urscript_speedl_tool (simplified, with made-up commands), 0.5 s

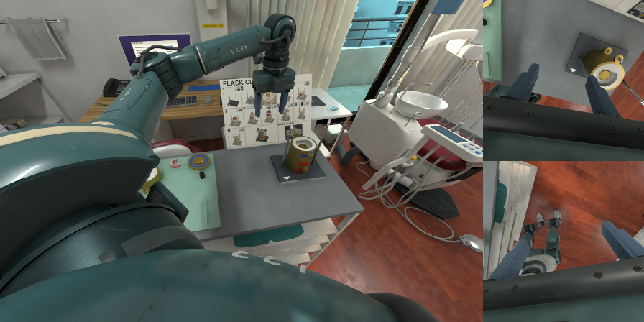R 456 65 -30, 0 100 0, 74 0 -67, 110. L 91 281 508, 1 100 0, 97 -1 26, 71. Base. Head 42 45. Camera 541, 0 71 71, 100 0 0

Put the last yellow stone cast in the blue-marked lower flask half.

right: speedl(in_tool([0.000, 0.000, 0.000, 0.00, 0.00, 0.00]), a=5)
right: rq_move(0)
left: speedl(in_tool([0.078, -0.244, 0.058, 0.00, 0.00, -0.27]), a=5)
left: rq_move(88)
set_base([0.000, 0.000, 0.000])
set_head([0.00, 0.00])
